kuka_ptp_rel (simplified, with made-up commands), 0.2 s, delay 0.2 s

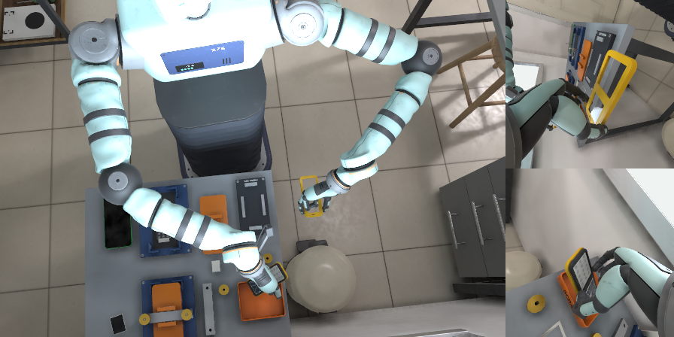R joints 91 20 -81 60 80 -59 65, 628 59 91, -4 5 -100, 93 36 -3, 26, tips 13 13 92, 13 67 92, 5 37 53. L joints 45 76 -52 115 102 -40 -56, 474 216 74, 49 -4 -87, 7 100 0, 28, tips 13 -12 104, 13 -68 105, 5 -38 52. Torso joints 233. Camera 621 18 1179, -25 5 -97, 18 98 0

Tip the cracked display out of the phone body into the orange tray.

R: PTP_REL {A1 -0.54, A2 -0.66, A3 -0.05, A4 -2.34, A5 -2.94, A6 1.95, A7 10.62}
R: GRIP(11.3)
L: PTP_REL {A1 0.06, A2 0.09, A3 0.04, A4 0.10, A5 0.01, A6 -0.02, A7 0.09}
L: GRIP(13.6)
